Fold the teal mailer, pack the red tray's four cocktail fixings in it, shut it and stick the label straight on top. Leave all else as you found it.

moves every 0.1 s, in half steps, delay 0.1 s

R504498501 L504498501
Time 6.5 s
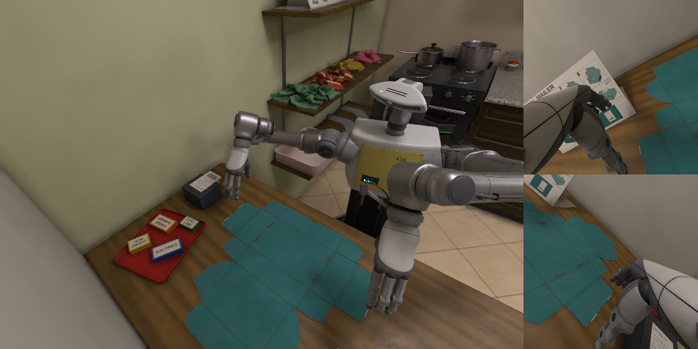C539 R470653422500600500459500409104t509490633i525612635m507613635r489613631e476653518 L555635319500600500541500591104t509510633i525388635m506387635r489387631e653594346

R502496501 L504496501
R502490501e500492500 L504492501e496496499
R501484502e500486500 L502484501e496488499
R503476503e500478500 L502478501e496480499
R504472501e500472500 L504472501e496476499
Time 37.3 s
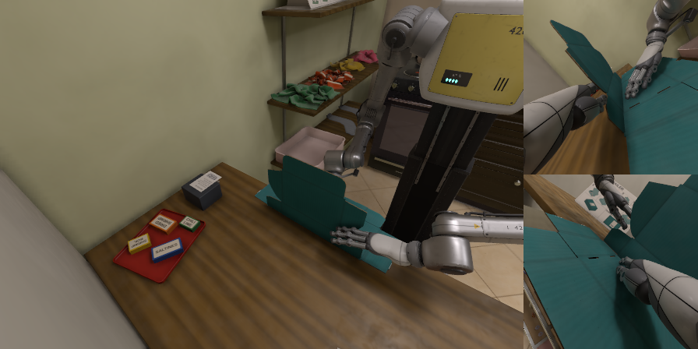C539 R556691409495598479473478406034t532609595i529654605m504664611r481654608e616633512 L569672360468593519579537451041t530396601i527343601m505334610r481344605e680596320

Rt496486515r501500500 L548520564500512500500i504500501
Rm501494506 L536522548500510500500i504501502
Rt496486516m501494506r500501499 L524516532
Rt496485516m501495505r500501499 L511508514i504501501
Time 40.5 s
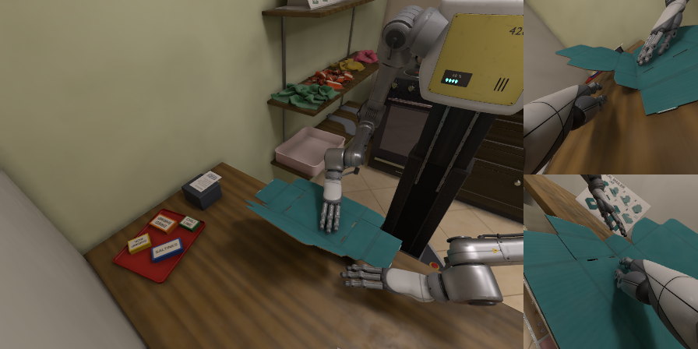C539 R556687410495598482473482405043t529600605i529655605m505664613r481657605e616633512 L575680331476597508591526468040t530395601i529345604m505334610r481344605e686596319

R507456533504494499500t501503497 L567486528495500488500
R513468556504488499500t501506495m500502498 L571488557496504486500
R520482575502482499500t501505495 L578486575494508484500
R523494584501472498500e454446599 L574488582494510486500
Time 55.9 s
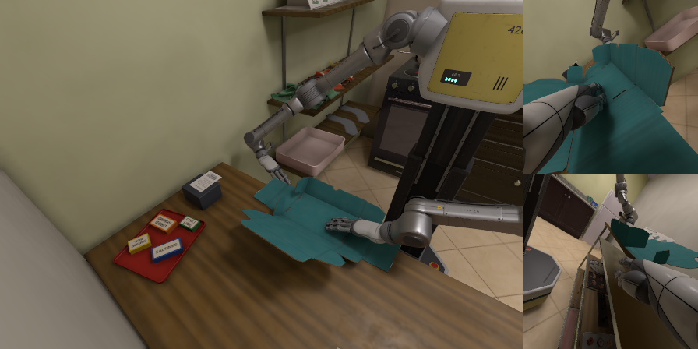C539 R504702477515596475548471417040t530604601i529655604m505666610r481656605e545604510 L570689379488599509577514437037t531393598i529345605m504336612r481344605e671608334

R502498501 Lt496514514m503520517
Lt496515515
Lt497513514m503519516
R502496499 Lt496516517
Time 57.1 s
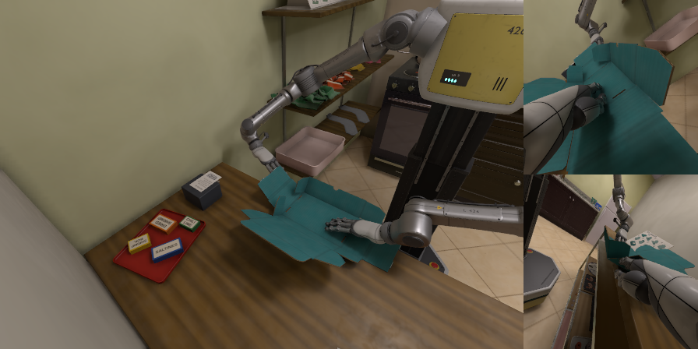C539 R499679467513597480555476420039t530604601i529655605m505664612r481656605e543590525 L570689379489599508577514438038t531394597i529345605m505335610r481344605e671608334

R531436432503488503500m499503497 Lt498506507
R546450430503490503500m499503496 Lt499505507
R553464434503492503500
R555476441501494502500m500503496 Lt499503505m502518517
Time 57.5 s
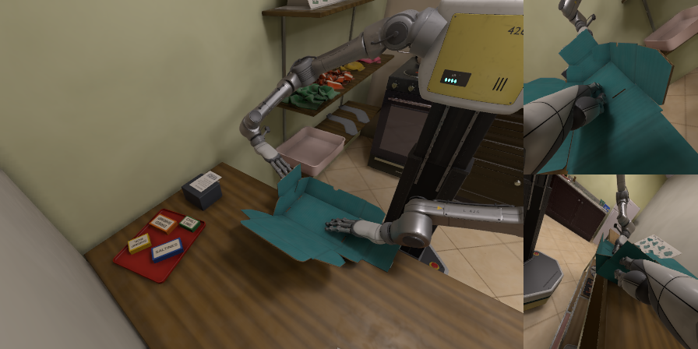C539 R506667453511598486562482423039t530604601i529655604m504664611r481656605e541584528 L570689379489599508577514437037t531393597i529345605m505334610r481344605e671608334

R539486461502496501500 Lt499503504
R522494483 Lt499502503
Rm501502498
R502500501m501501499 Lm502520518
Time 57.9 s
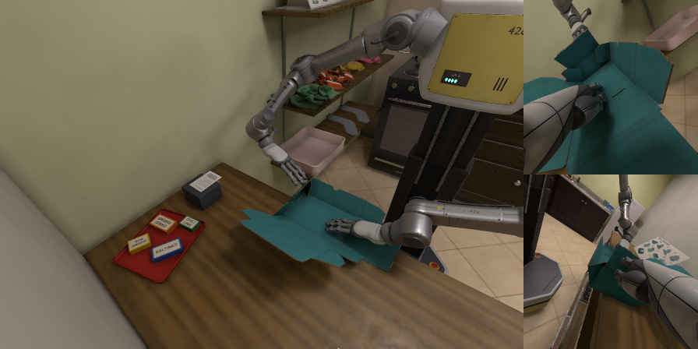C539 R512665447511599487563483425040t530604601i529655604m504667609r481656605e541584528 L571689379489599508577514438036t532392596i529345605m505333609r481344605e671608334

Lt499503504
R498496499m502500500 Lt499504505m502520519
R482470499496500499500m502499501 Lm501520519
R466442496493500496500e480476490 Lm501521519
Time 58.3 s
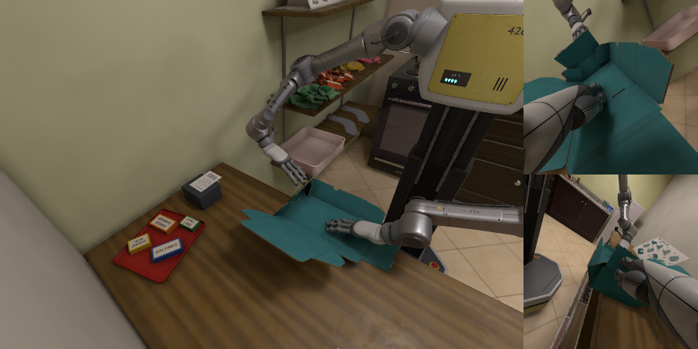C539 R512664447512598487563482425041t530604601i529655604m505667609r481656605e540583528 L571689379489599508577514438037t532392596i529345605m505333609r481344605e671608334

R464428487493502494500 Lt499503504m501520518
R478430475495504496500
R514450454502508501500m499500500 Lm501520518
R547470433507512504500 Lm501521519
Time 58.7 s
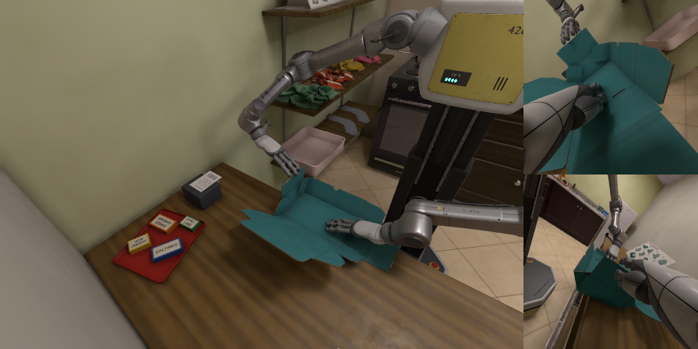C539 R506651443514597482561477424040t530604601i529655604m506666609r481656605e537578527 L570689379489599508577514438037t531392596i529345605m505333609r481344605e671608334

R572486419512516508500 Lt499502503
R582492414514518508500 Lm501522519
R587496411514518510500
R587498411512516510500
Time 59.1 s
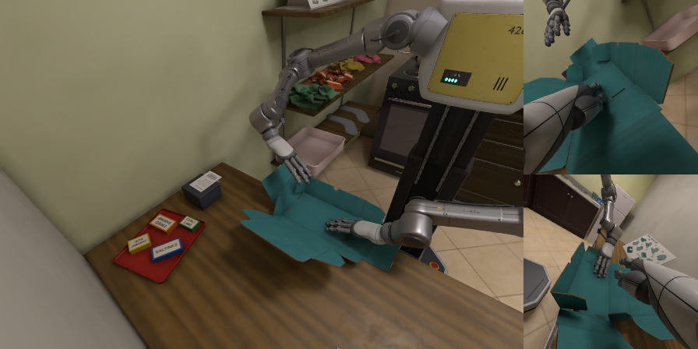C539 R520648427508599491553488416040t530604601i529655604m505666609r481656605e536577525 L571689379489599508577514438036t531392596i529345605m505334609r481344605e671608334

R581496418510514509500
R569496431508514507500 Lm501522519
R544496457505508506500 Lt500502502
hold
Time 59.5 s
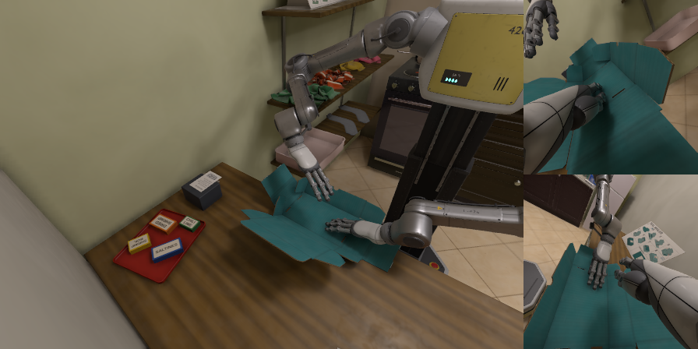C539 R534648412501600499544498410040t530604601i529655604m505666609r481656605e534583518 L570689379489599508577514437036t531392596i529345605m505334609r481344605e671608334

Lm501523519
Lt500501501m501523520
Lt500500501
Rt498491509i499495506m500497503 Lm501523520
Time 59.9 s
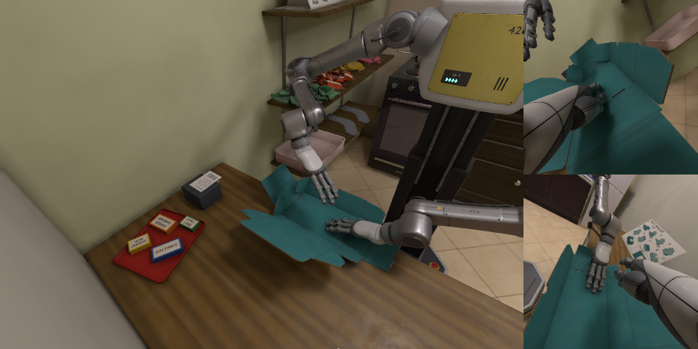C539 R535648412500600499545499410040t530604601i529655604m505666609r481656605e535584518 L570689379489599508577514437037t531392596i529345605m505334609r481344605e671608334

Rt491461529i498485515m501485513r502494506
R502500499t484424535i497469525m501467522r504483515
Rt482404521i497470521m501463520r506469521 Lt500502502
Rm501470511r505472516 Lm501524521
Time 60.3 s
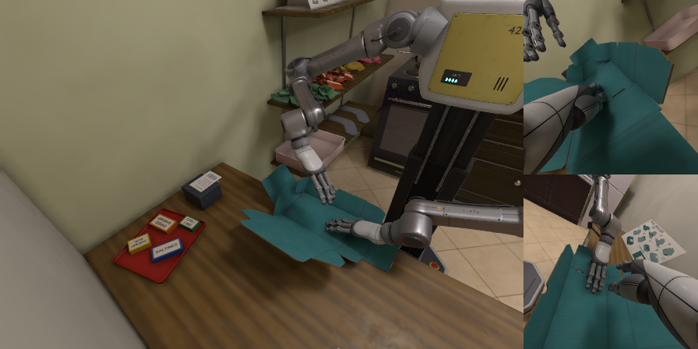C539 R535648411500600499545499411071t518548635i526632626m506640629r484644617e535584518 L570689379489599508577514437036t532391596i529345605m505334609r481344605e671608334

Ri499486506m501482504
Rt498484496m500489501r502487504
Rm500494500 Lt500501501
Rt500498499i500495501m500495500r501493502
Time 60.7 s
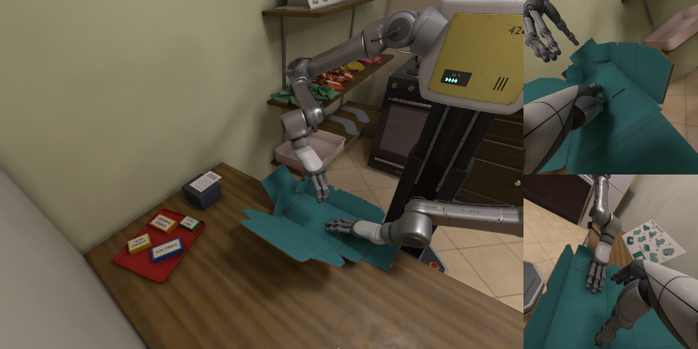C539 R535648411500600499545498411104t509493634i525613635m506614635r488616630e535584518 L570689379489599508577514437037t531392596i529345605m505334609r481344605e671608334

R502510501t501505500i500492501m500494500r500493501 Lt500500501m501525521
R502522501t501508500i500490500m500491500r500491500
R502530499t502509500i500490500m500490500r500490500 Lm501525522
R502534499t502510500i500491500m500490500r500490500 Lt500502502
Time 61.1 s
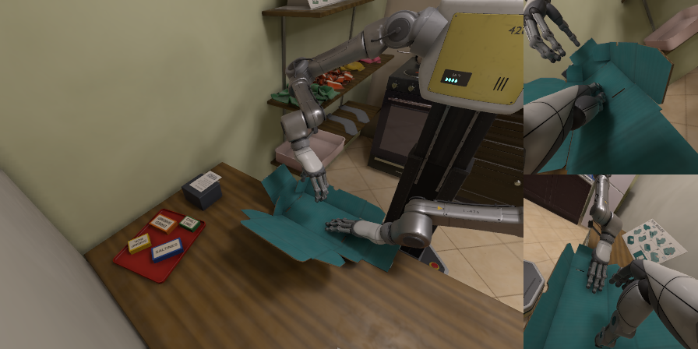C539 R535651411500600499545498410089t510499633i525602635m506605635r489606631e535586518 L570689379489599508577514437036t532391596i529345605m505334609r481344605e671608334

R502536501t501506500i500495500m500490500r500490500 Lt500501501
R502536501t501506500i500495500m500495500r500495500 Lt499502503
R501536498m500495500r500496500 Lt500502502
R502538499t500507500i500497500m500499500 Lm501525521
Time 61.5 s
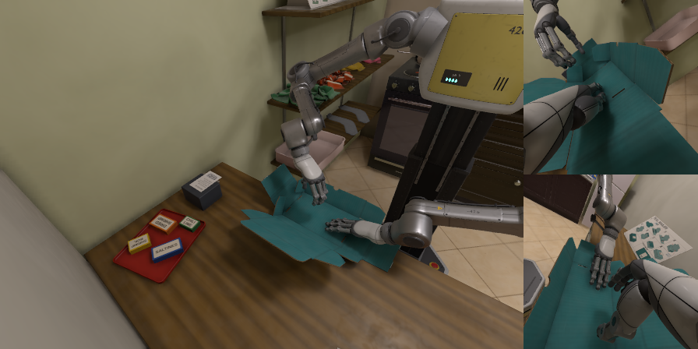C539 R535658411501600498545498411071t512508633i525594635m506595635r489595631e537590517 L570689379488599508577514437036t532392596i529345605m505334610r481344605e671608334

R502538501t500501500i500499500m500499500r500499500
R502536501m500499500r500499500 Lt500501502
R500534500 Lt500500501m501525521
R502536501
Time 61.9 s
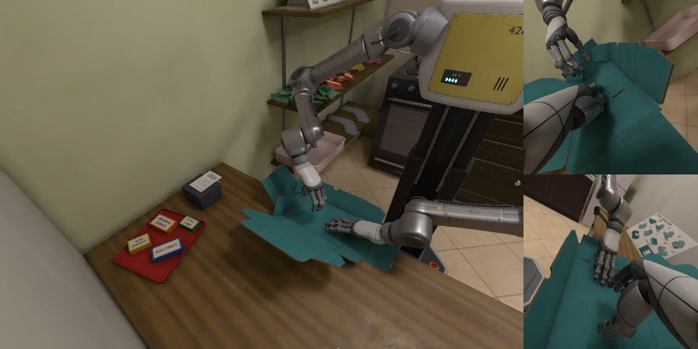C539 R535666411501600499545498411067t512510634i525592635m506593635r489594631e539593515 L570689379488599508577514437036t531392596i529345605m505334610r481344605e671608334

R502536499
R502534499 Lt500501501
R500532500 Lm501526521
R502530501 Lt500500501
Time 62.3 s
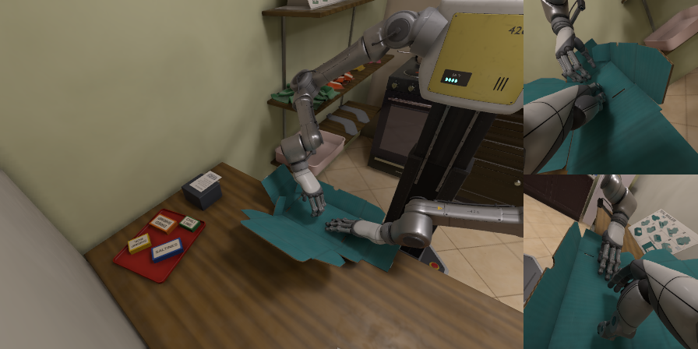C539 R535673411501600499545498411067t512510634i525592635m506593635r489593631e541597513 L570689379488599508577514437036t531392596i529345605m505334610r481344605e671608334

R502528501 L509518497t500499500m501525520
R502526501 L512514495492498485500t500501501
R502520499 L523498494492492485500t499503502
R502518501 L538480491491486487500t499506506
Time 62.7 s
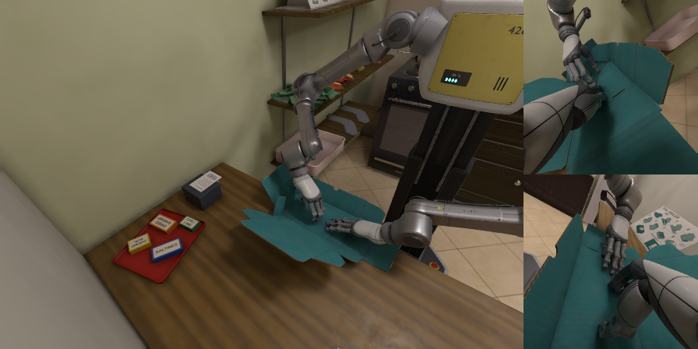C539 R535678411500600499544499410067t512509633i525592635m506593635r489593631e542599512 L571689379489599508577513438036t531392597i529345605m504335611r481344605e673609334

R502520501t500501501 L556466479493482489500m501524519
L571464465497478491500t500501502m501521515
L582476449498480493500
R499520502499500498500 L589490439497486495500t500499499m500505503
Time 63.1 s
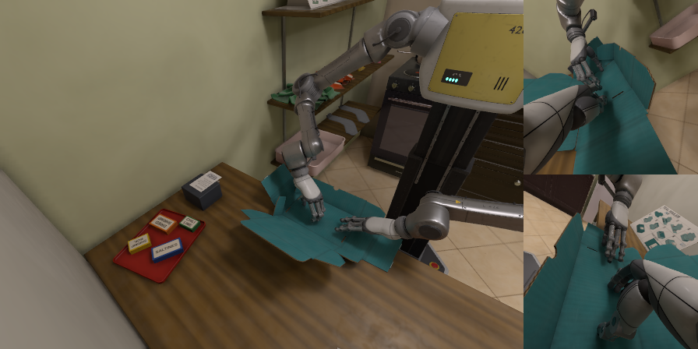C539 R535678411500600499544499410068t512508634i524591635m506591635r489593631e542599512 L583682374492600505585509449029t530397602i529345605m506358629r481344605e690611332

Rt500503501i501502500m500502501 L593496432499488498500m500498499
L591500431500488500500m500494497
Rt501504501m500503501 L583500437500490500500m499486490
Ri500503501 L572502448500492500500m499483487
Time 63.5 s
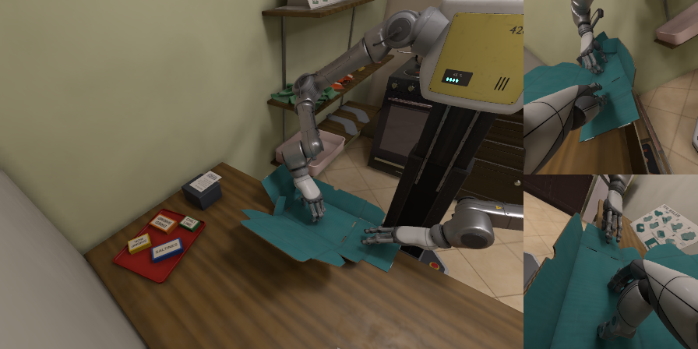C539 R535678411500600500544500410068t512508634i525592635m507591635r489593631e542599512 L601681361491600504589509456029t530395601i529345605m506355628r481344605e710607328

Ri500503500 L541500468m499487489
Rt501505500i500503500 Lm500489490
Rt500502500i500501500 L501500498499500498500m500493493
Rt500505500i500497500m500499500
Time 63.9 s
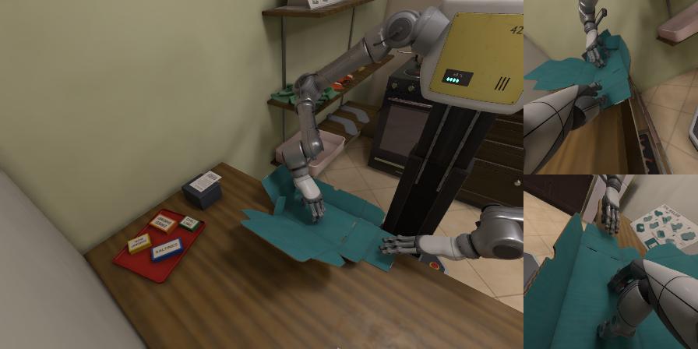C539 R535678411500600500544500410068t512508634i525593635m507592635r489593631e542599512 L609681356491600504590510459038t530395601i529345605m505337613r481344605e715604326

Rt500508500i499495500 L499500502
Rt500507500i499496500 L495500496
Rt500506500i499497500 L476504476501494502500
Rt500505500i500498500 L452508450501488502500
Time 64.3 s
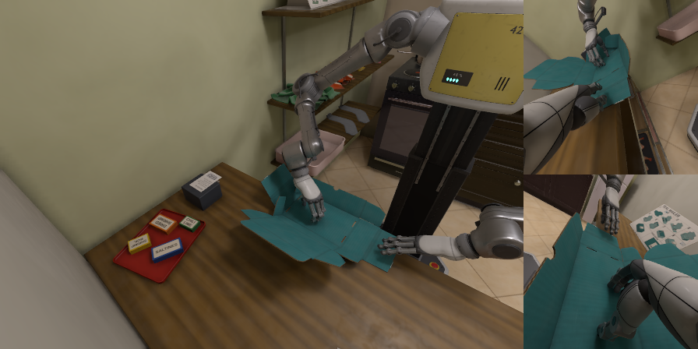C539 R535678411500600499544499410068t511507634i525592635m507591635r489593631e542599512 L608682355492600503591509459039t530395601i529345605m505335610r481344605e714604326

Rt500504500m500501500 L435514431501482504500
Ri500499500 L427514422501480504500
L434514428501482504500
Rt500503501 L442510441501484504500
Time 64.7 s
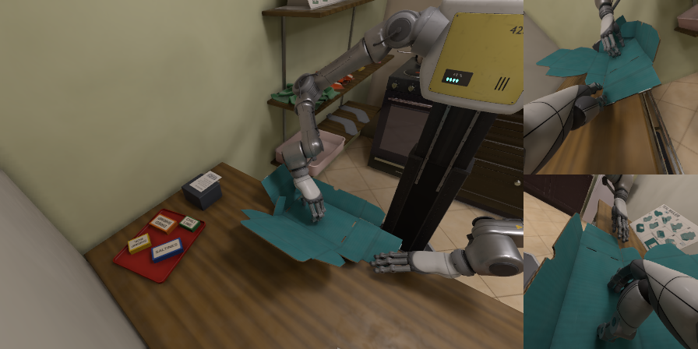C539 R535678411500600499544499410069t511507633i525592635m507591635r489593631e542599512 L595684340489599504595512470039t530396601i529345605m505335610r481344605e703605325

Rm500501501 L454510472
L462508501499498502500
L462506528499504502500
Ri500500501 L465504542499506502500
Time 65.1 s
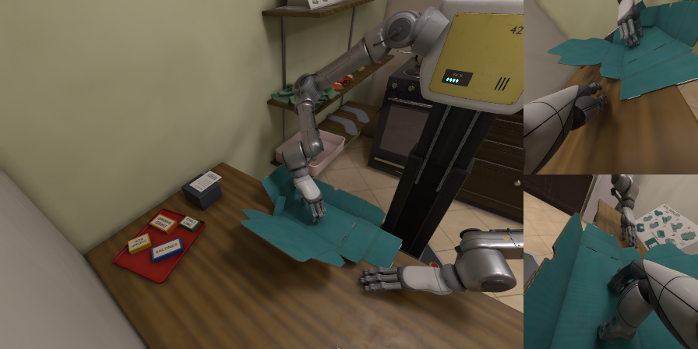C539 R535678411500600500544500410068t511507634i525592635m507591635r489593631e542599512 L586686336487599504596514475039t530396601i529345605m505335610r481344605e696607327

L473496540498506499500
L487486538498504499500
Rt500505500i500499500 L500468542498504499500
Rt500506500i499498500 L509456553499504498500
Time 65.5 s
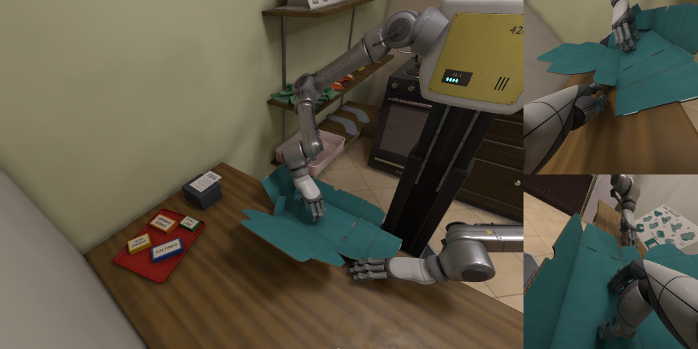C539 R535678411500600499544499410068t511507634i525592636m507591635r489593631e542599512 L582685344487599504595514472039t530396601i528346605m505335610r481344605e694609329

Rt500507500m499500500 L512452566498504493500i501499499
Rt500506500 L507456575497504489500
Rt500505500m500501500 L494468582496506486500i501499499
Rt500504500i500499500 L479480579496506486500
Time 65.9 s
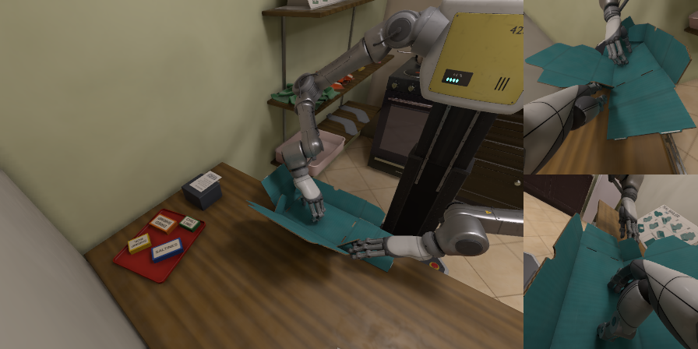C539 R535678411500600499544499410068t511507633i525592636m506591635r489593631e542599512 L584676357492600502595508469039t530396601i528345605m505335610r481344605e694612332

L460498570497506489500
Rt500503501 L449512560498508493500
Ri500499500 L450528543499508496500m501499499
L458534529
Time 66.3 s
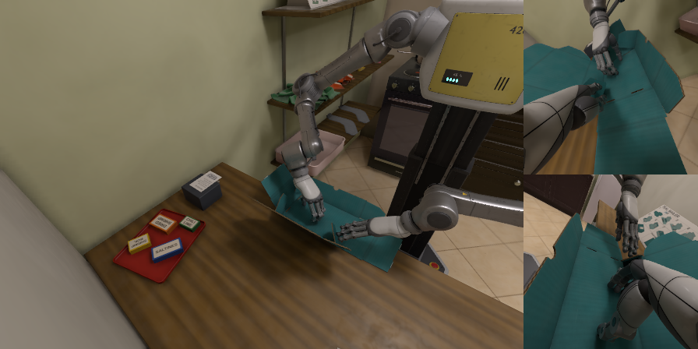C539 R535678411500600499544499410068t512507633i525592635m506591635r489593631e542599512 L576676371499600500594501465040t530396601i529345604m504335611r481344605e681614337

L475522513500502500500i500501500
R501520504t500502500
Rt500503500 Lr499500500
hold
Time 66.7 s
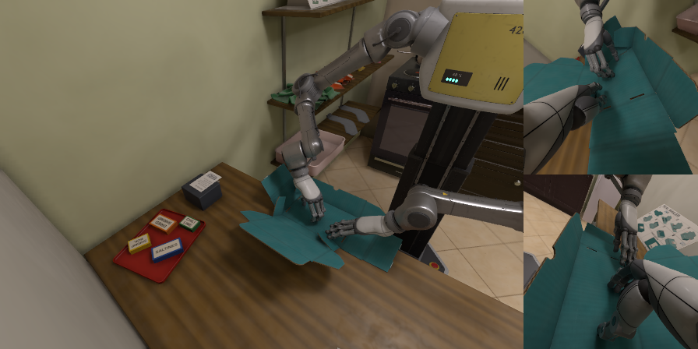C539 R535678411500600499544499410068t512507634i525592635m506591635r489593631e542599512 L572680374500600500593500463039t530396601i529346604m505334610r481344605e677615340

hold
hold
Ri500499500 L498502499
Rt500502500 L499502498r499500501
hold
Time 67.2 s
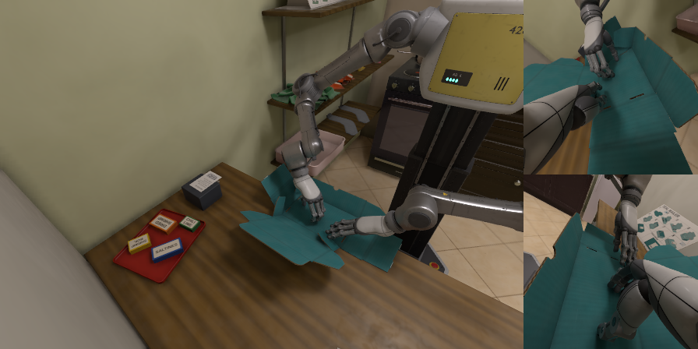C539 R535678411500600499544499410069t512507633i525593635m506591635r489593631e542599512 L572680374499600500593501463039t530396601i529346604m505334610r481343605e677615340

Rt500502501
Lr499500499
Lr499500500
L508484507499498502500
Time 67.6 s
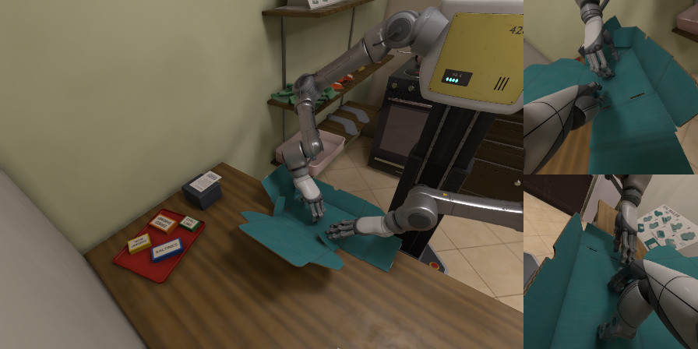C539 R535678411500600499544500410068t512507634i525593635m506591635r489593631e542599512 L572680373499600500593501463039t530396601i529346604m505334610r481344606e677615339

L524456518503492505500r499499498
L538430528503488509500
L545418532505488512500r500498497
L550428536503488511500r500497496
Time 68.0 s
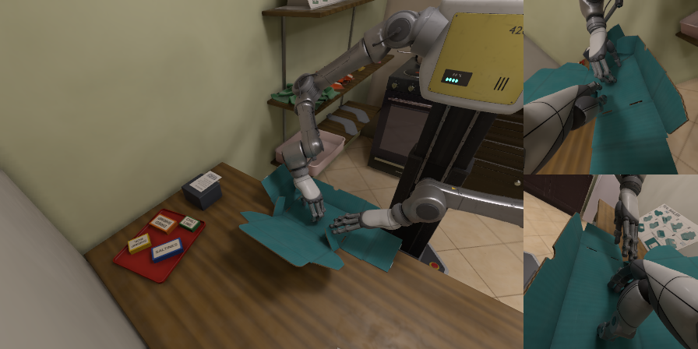C539 R535678411500600500544500410068t512507634i525593635m507591635r489593631e542599512 L577670377494600501595506468039t530396601i529346604m505334610r480346608e687618340

L554452537504490507500r500497496
L567480541503492505500e568522524
L581500549503494505500
L596510556502494507500
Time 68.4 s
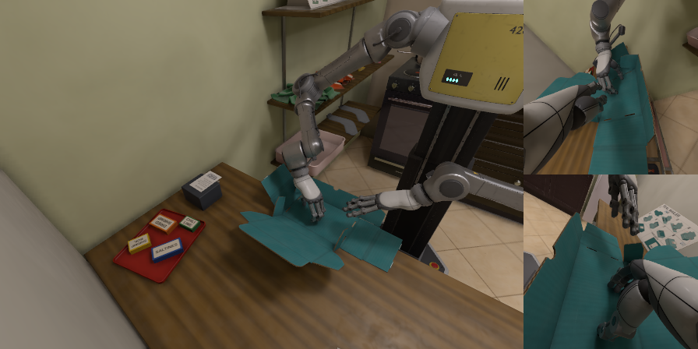C539 R535678411500600500544500410068t512507634i525592635m506591635r489593631e542599512 L589661385488599503596512475039t530396601i529346604m505334610r481346608e702623346

L601514561502494507500r500497496
L605514562501494504500
L605514562501494504500
L597520560501492504500
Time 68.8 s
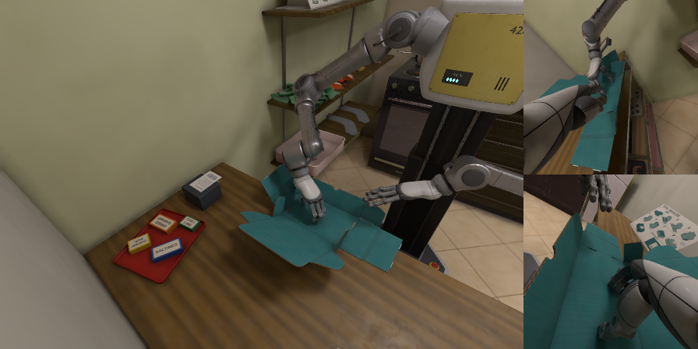C539 R535678411500600500544500410068t512507634i525592635m506591635r489593631e542599512 L609664397483598503596517480039t530396601i529346604m505334610r481346609e726627361

L585532559501488502500
L562548552501482498500
L534566541500476494500e543510607
L501574523500476494500
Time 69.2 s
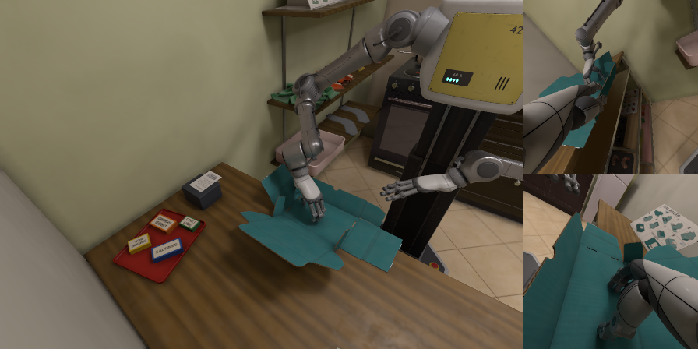C539 R535678411500600499544500410068t512507634i525592635m506591635r489593631e542599512 L625671408481598502598519490039t530396601i529346604m505334610r481346609e742628382

Rt500503500 L479572502500480494500
L469556486500486494500
L468538480
L471512471499500498500
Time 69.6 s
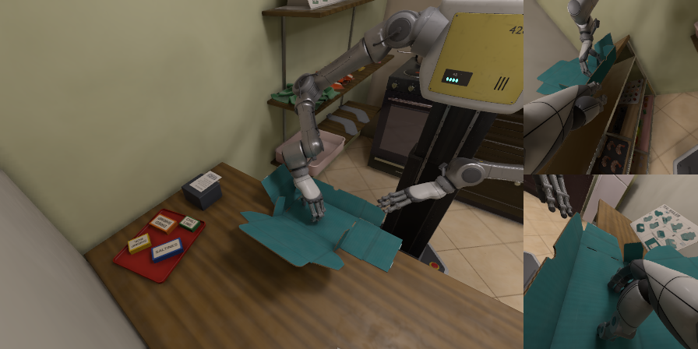C539 R535678411500600499544499410068t512508633i525593635m506592635r489593631e542599512 L622684408486599500599514503039t530396601i529346604m505334610r481346609e737632390

L471488458499506496500
Rt500502501 L466470446500514494500
L456460439500520492500r500498497
L447458438498526491500r499497496
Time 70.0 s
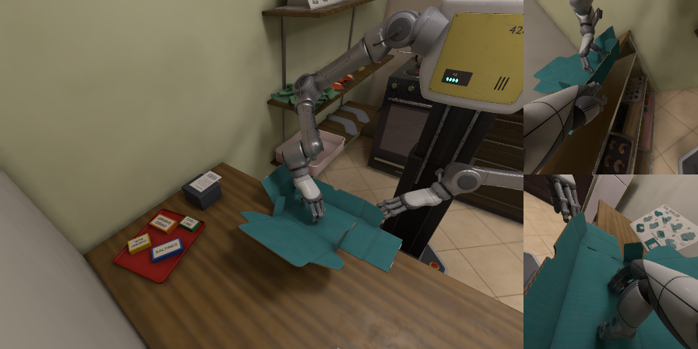C539 R535678411500600499544499410068t512508634i525593635m506592635r489593631e542599512 L615682399489599500599511496039t530396601i529346604m505334610r482347609e728631374

L440460442499532489500
Rt500503500 L434468455498536491500
Rt500504500 L429478471498536491500m498497496
L431492486498538493500
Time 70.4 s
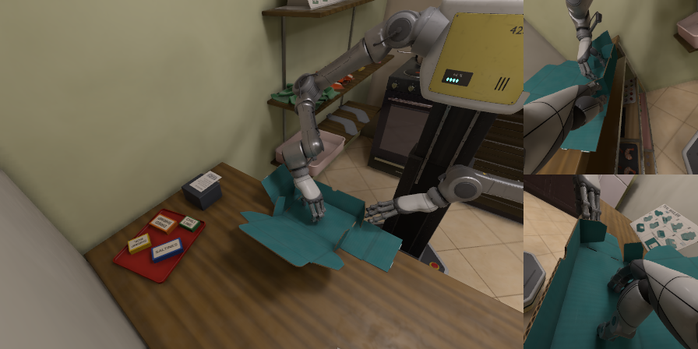C539 R535678411500600500544500410068t511507634i525592635m506591635r489593631e542599512 L604675389496600500596504473038t530396601i529346604m505336612r481347609e708625349

L433504501500538494500i500501501
Rt500503501 L444518513499536496500i500500501m501500500
L458528521501532498500m501501501
L475526520500522500500i501499500
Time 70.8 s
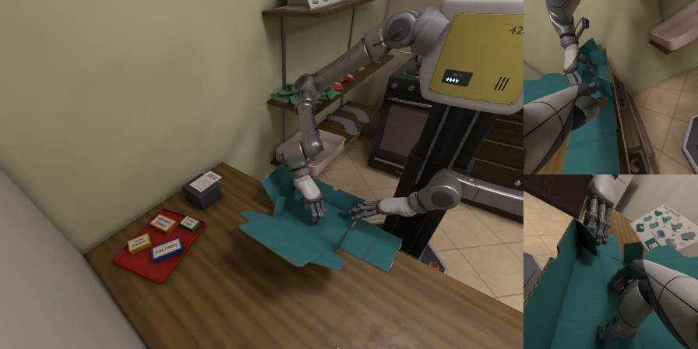C539 R535678411500600500544500410068t511507634i525592635m507591635r489593631e542599512 L591677389500600499586500449039t530396601i528347606m505334609r481347609e690618340

Rt500502500 L488514511500510500500i501498498
Rt500504500
Rt500505500i499498500 Li501498498
Rt500504500 Li502498498
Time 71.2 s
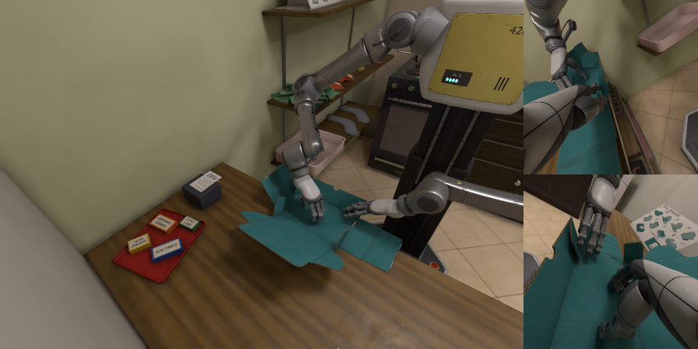C539 R535678411500600499544500410068t512507634i525593635m507591635r489593631e542599512 L589680391500600500582500443040t530396601i528345605m505335610r481347609e687617339

hold
Rt500503501i500499501 Li501502501
L501500502i501502502
Li501500500
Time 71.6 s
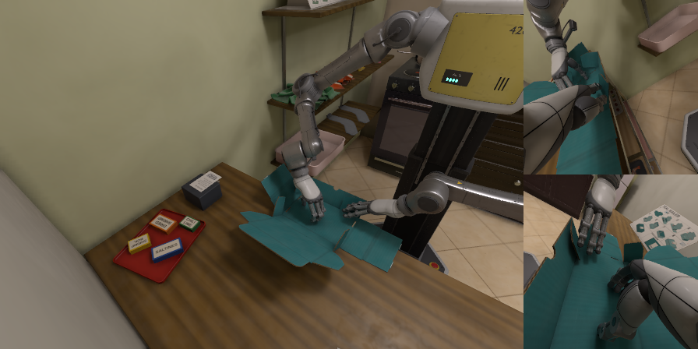C539 R535678411500600499544499410068t512508634i525592636m506592635r489593631e542599512 L589680391500600500583500444040t530396601i529345604m505335610r481347609e687617340

Rt500503500i500499500
Rt500506500i500497500m500499500
Rt500508500i499496500 Li501499498
Rt500506500i500497500 L500492500502500501500
Rt500505500i500498500 L506462502503490503500i501500499
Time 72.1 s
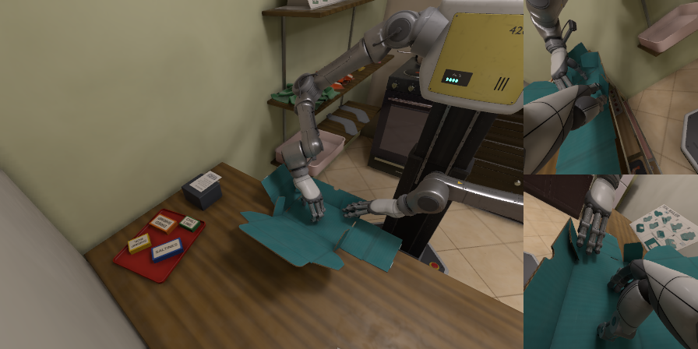C539 R535678411500600499544499410068t512507634i525592635m506592635r489593631e542599512 L589680391500600500583500444040t530396601i529344603m505335610r481347609e687617339

Rt500504500 L512430503503478505500i501502501
Ri500499500m500500501 L517412505504472507500i501501501
Rt500503501 L521414506504470507500i500501501
L535438502502470507500i499500501
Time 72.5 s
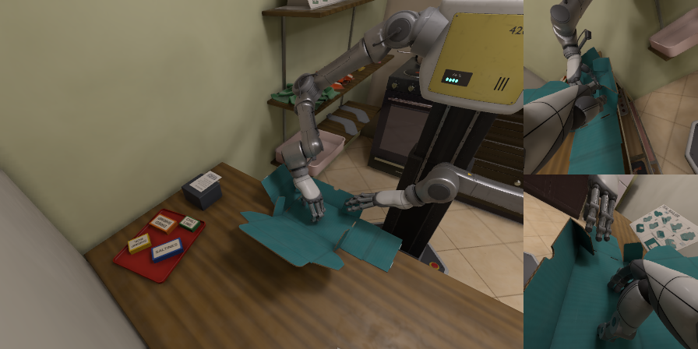C539 R535678411500600499544499410069t512507633i525592635m506592635r489593631e542599512 L592666392495600502590505457040t530396601i530345603m505335610r481347609e696620342

L551466498500470506500
Rm500501500 L571490494500466506500e598526550
Rt500502500 L586502492500462506500
L593512494500460506500
